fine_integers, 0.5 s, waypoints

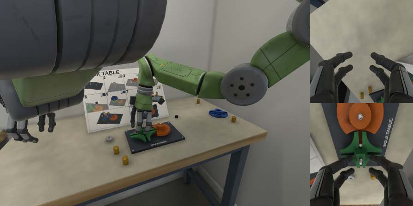R 446 -8 870, 5 22 -97, -98 21 0, 39, tips 18 -27 147, 18 27 146, -18 26 147, -18 -26 147. L 542 322 923, 0 0 -100, 74 -67 0, 43, tips 18 30 146, 18 -30 146, -18 -30 146, -18 30 146. Base. Camera -24 217 1183, 78 -51 -37, -56 -83 -3
44583,-752,86969,-18571,23024,2107,3855,1833,-2722,14657,1842,2733,14650,-1842,2635,14666,-1842,-2610,14655,54177,32172,92266,28699,12728,-10,4316,1842,2962,14627,1842,-2954,14641,-1842,-2954,14641,-1842,2957,14639,0,0,0

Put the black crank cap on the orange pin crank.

45622,-7577,89620,-23459,19145,1945,3865,1836,-2706,14654,1842,2745,14630,-1842,2629,14683,-1842,-2613,14643,54175,32182,92263,28713,12722,-85,4386,1842,2958,14631,1842,-2982,14693,-1842,-2982,14693,-1842,2987,14692,-39,-4,0
